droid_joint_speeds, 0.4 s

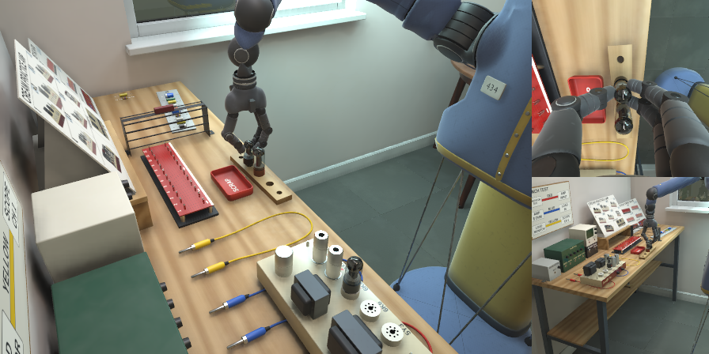R joints 129 49 -132 114 -70 17 -30, 692 -353 80, 0 0 -100, -100 1 0, 16, tips 0 -19 175, 15 20 177, -15 19 177. Torso joints 585. Base. Camera 1053 538 632, -35 -75 -57, -90 43 -1

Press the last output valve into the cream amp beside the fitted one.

[0.23, -0.02, 0.07, -0.03, -0.18, 0.21, -0.04, 0.99, 0.000, -0.006, 0.004, 0.000, 0.004, 0.002, 0.000, 0.004, 0.004, -0.003, 0.000, 0.000, 0.000]
